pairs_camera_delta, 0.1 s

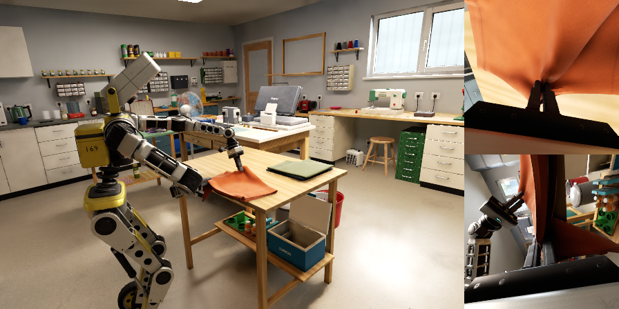R -126 137 1446, 66 -17 74, 1 98 22, 6. L 45 82 1492, 30 95 -3, -37 15 92, 7. Base. Camera 549, -5 -96 -27

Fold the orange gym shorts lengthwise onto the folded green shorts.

R: position x=+0 y=-9 z=-4 rotation rx=+0.0 ry=-0.5 rz=-0.1 grip=+1 | L: position x=+0 y=-8 z=-2 rotation rx=-0.2 ry=-0.1 rz=+0.4 grip=-1
